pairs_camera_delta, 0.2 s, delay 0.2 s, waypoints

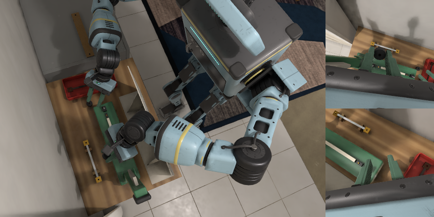R -281 -30 1183, -38 74 55, -89 -45 0, 36. L -184 154 957, -57 50 65, -47 -85 24, 25. Base. Camera 1264, 12 -31 -94

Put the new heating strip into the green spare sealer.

R: position x=-9 y=+50 z=-18 rotation rx=+0.0 ry=-8.1 rz=-15.2 | L: position x=+1 y=+0 z=+0 rotation rx=+0.4 ry=+0.0 rz=-0.1 grip=-25 | base forward=+1 left=-1 turn_left=+0.0
